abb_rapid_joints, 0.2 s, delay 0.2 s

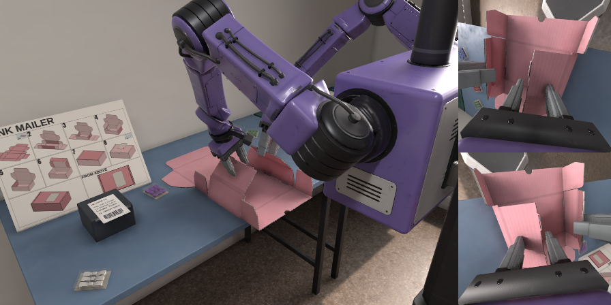R joints 124 13 27 98 -4 -34 25, 500 -64 126, -1 39 -92, -1 92 39, 44. L joints 126 11 25 99 1 -32 22, 499 63 126, 0 -39 -92, -1 92 -39, 44. Torso joints 761. Base. Camera -206 669 650, 69 -56 -46, -64 -76 -3
T_ROB_R: MoveAbsJ [124.4,12.9,27.0,98.4,-4.1,-33.9,24.7], vmax, fine, tool0;
T_ROB_R: g_MoveTo 44.5;
T_ROB_L: MoveAbsJ [126.0,10.6,24.9,99.3,1.2,-32.3,21.7], vmax, fine, tool0;
T_ROB_L: g_MoveTo 44.1;
Set_torso [761.1];
Set_base [0.0,0.0,0.0];

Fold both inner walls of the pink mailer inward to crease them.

T_ROB_R: MoveAbsJ [133.7,14.3,21.6,102.2,-5.9,-40.7,28.1], vmax, fine, tool0;
T_ROB_L: MoveAbsJ [135.7,10.5,18.8,103.4,0.6,-38.8,24.8], vmax, fine, tool0;
